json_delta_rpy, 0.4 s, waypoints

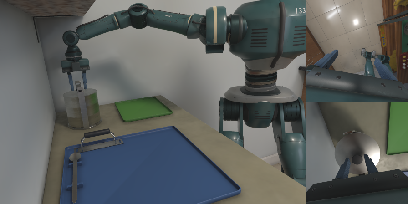R 146 -793 172, 0 -1 -100, -55 84 -1, 43. L 380 373 241, 0 0 -100, 0 -100 0, 110. Base. Camera 1015 -265 388, -93 -21 -30, -20 98 -7

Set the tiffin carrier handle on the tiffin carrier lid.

{"right": {"position": {"x": -6.0, "y": 27.1, "z": 19.2}, "rotation": {"roll": -3.1, "pitch": -1.9, "yaw": 7.2}, "grip": 0.36}, "left": {"position": {"x": -0.1, "y": 0.2, "z": 0.0}}, "base": {"forward": 0.1, "left": 0.0, "turn_left": 0.0}}
